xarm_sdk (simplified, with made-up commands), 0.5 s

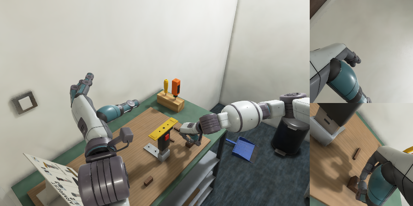R 599 -391 54, -6 -25 -97, 97 -26 1, 0, tips 24 44 134, 28 68 136, 9 54 82. L 701 66 635, 14 -98 -11, -93 -9 -35, 119, tips 21 13 152, 30 -130 154, 6 -130 154. Camera 367 444 968, 37 -70 -61, -89 -45 -3
right.set_servo_cartesian([599.4, -390.7, 53.9, 179.7, 14.9, 75.0])
right.set_gripper_position(0)
right.move_thumb(24.1, 44.2, 133.7)
right.move_index(27.5, 68.4, 136.2)
right.move_middle(8.8, 54.4, 81.7)
left.set_servo_cartesian([701.0, 65.8, 635.4, -108.1, -68.4, -154.9])
left.set_gripper_position(850)
left.move_thumb(21.4, 13.5, 151.9)
left.move_index(29.9, -129.6, 153.6)
left.move_middle(5.8, -130.1, 154.5)

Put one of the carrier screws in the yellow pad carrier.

right.set_servo_cartesian([596.4, -393.9, 116.1, 180.1, 15.2, 76.5])
right.set_gripper_position(1)
right.move_thumb(24.3, 48.2, 131.7)
right.move_index(28.3, 64.4, 134.2)
right.move_middle(8.8, 55.3, 81.2)
left.set_servo_cartesian([700.9, 65.9, 635.4, -108.1, -68.4, -155.0])
